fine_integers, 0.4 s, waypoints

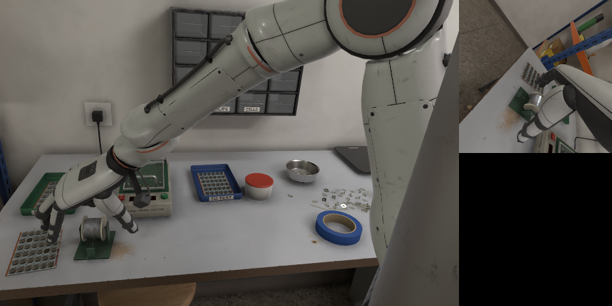R 458 452 46, 32 -1 -95, 0 100 -1, 136, tips 21 -16 175, 33 148 177, 9 149 178, -14 57 94, -30 56 85. Camera -172 303 515, 89 -20 -41, -19 -98 7
45831,45177,4557,-8,28153,-168,13630,2129,-1561,17521,3340,14787,17731,914,14914,17822,-1421,5690,9362,-3024,5580,8453

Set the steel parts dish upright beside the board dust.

44038,44608,10536,439,28106,-277,13630,2137,-1490,17557,3325,14886,17740,907,14928,17823,-1431,5689,9355,-2979,5585,8475
